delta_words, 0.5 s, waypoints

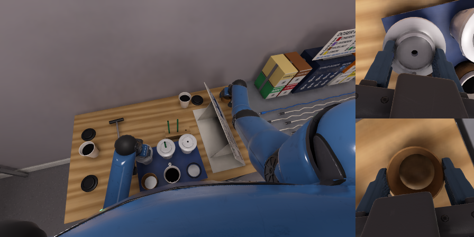R 336 836 659, 3 90 43, 100 -1 -5, 76. L -173 735 231, 3 98 20, 99 0 -13, 57. Base. Head -14 60. Camera 884, 0 87 50, 100 0 0

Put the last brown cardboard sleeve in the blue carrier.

R left 62 up 77 away 14 tipnear 8 ccw 8 close 2 L left 1 down 12 tipaway 0 close 4 B500500500
